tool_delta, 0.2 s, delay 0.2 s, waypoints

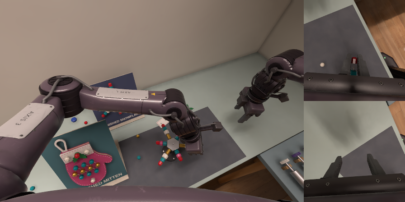R 388 575 338, 0 100 0, -11 0 -99, 60. L 191 587 195, 47 88 -5, -11 0 -99, 13. Base. Head 2 54. Camera 1507, 0 82 58, 100 0 0

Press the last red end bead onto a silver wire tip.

R500499500500500499500 L493500499500501501487 B500500500 E497500
